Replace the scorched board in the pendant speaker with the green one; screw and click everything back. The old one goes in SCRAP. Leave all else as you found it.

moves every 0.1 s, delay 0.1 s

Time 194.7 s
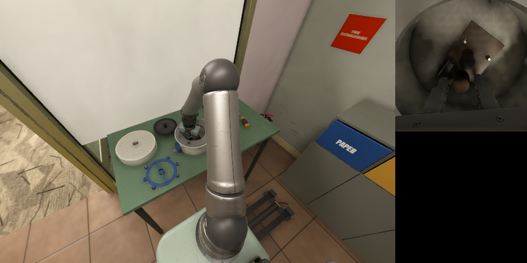C547 R487673390500600500594500465038e512545337

hold
hold
hold
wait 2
R500495500e505498499
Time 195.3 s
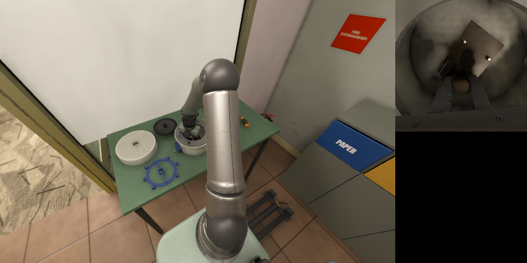C547 R487673390500600500594500465024e512545336

R500490500
R501485500
R500480500
R500470500
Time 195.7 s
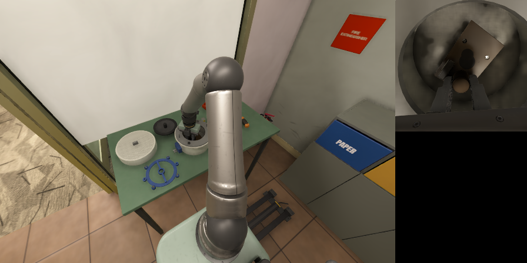C547 R487667390500600500594500465024e513542333

R500460500
R500455502
R498456506
R494464518500499500500
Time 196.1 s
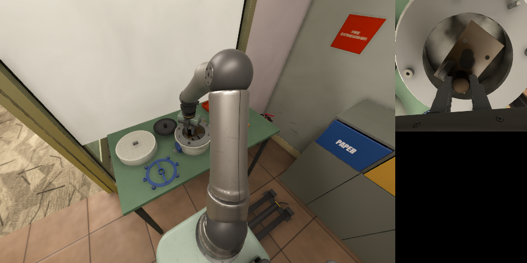C547 R487651391500600500594500465024e514537326

R490476531
R486489542500498500500
R484496547
R484500549500499500500e493530535
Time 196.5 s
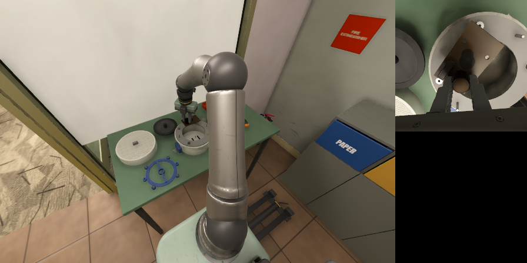C547 R482642405500600500595500467024e513539329

R484501548500499500500e492534535
R485500549501499500500
R484500549501499500500
R484503548501499500500
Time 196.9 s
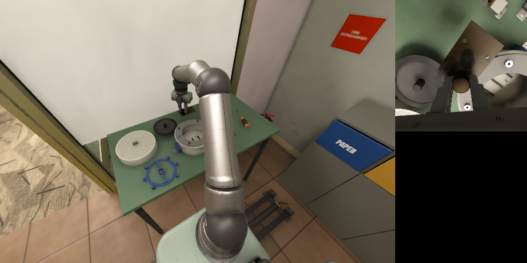C547 R475641430500600499595499469024e507559349

R485509546501498500500
R489519535
R493528524
R496524513
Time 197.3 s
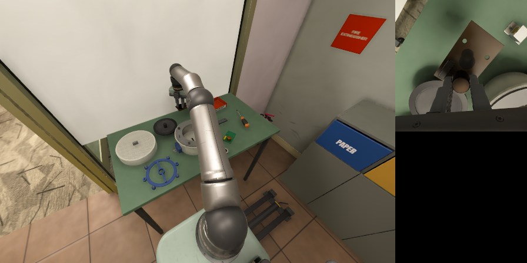C547 R470649445501600499596499471024e499582360

R498517505
R500508501
hold
R500500500
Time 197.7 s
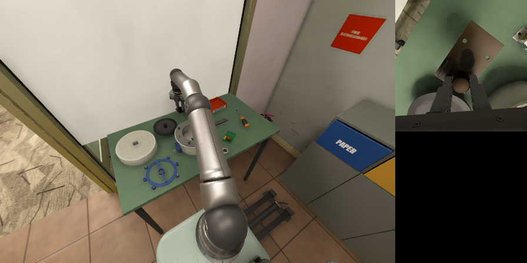C547 R470654446500600500596500471024e498585361

hold
B500499500
B500493500
B500482500
B500469500
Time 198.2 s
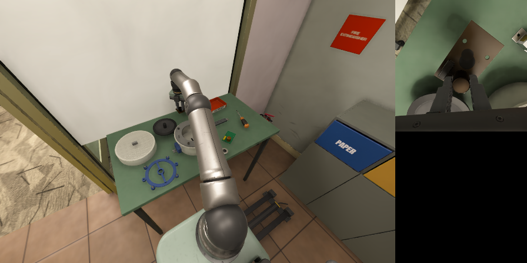C547 R470654446501600500596499471024e499585361

B500458500
B499448500
B499442500
B500438500
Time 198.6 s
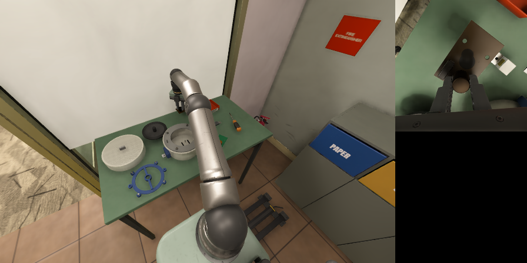C547 R470654446500600500596500470024e498585361

B500438500
B500440500
B500446500
B500453500
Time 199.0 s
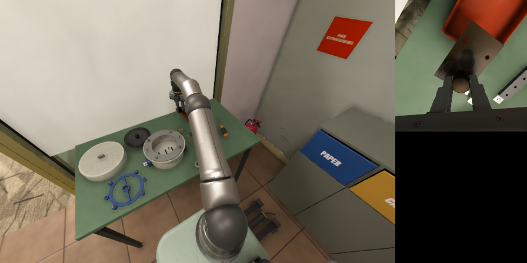C547 R470654446500600500596500471024e496585359

B500463500
B499475500
B499488500
hold
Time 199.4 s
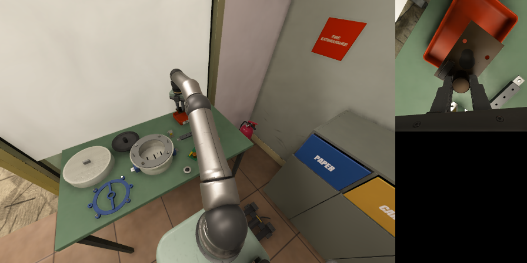C547 R469654446500600500596500471024e497585361

hold
hold
hold
hold
R500501500
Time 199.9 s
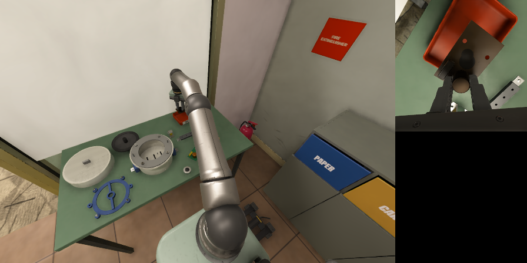C547 R470654446500600500596500471024e498585361

R501505500
R502512500500499500500
R503524500500497500500
R504534501500496500500
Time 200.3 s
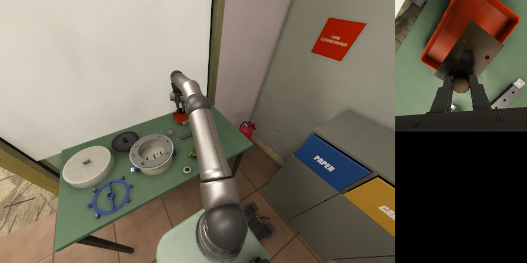C547 R470658446500600500596500472024e499586361

R503535501
R502530501
R501521500
R500514500
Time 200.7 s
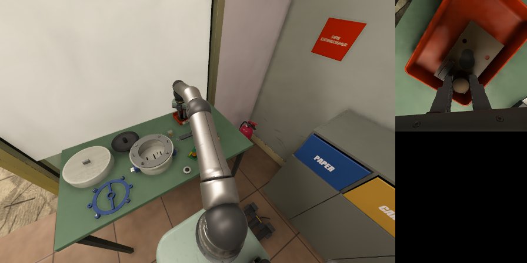C547 R471674446500600500597500475024e499592363

R500508500
R500507500500500500514
R500505500
R500502500
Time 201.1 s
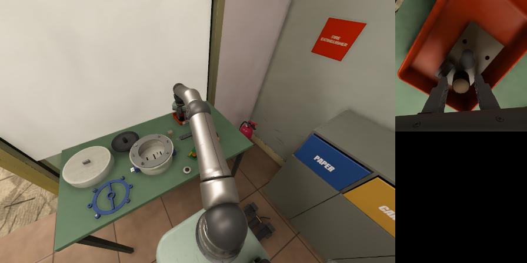C547 R471676446500600500597500475038e499594364

hold
hold
hold
R500493500
R500486499500499500506
